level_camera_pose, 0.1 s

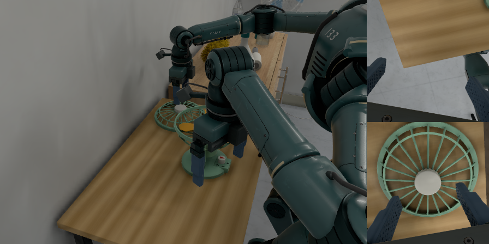R -2 541 977, 0 100 0, 34 0 94, 74. L 75 416 473, 0 100 0, 73 0 69, 110. Base. Camera 633, 1 56 83, 100 -1 0
R499635494500600500534500594074 L519604368500600500573500569110 B500500500

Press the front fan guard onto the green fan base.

R499641494500600500534500594074
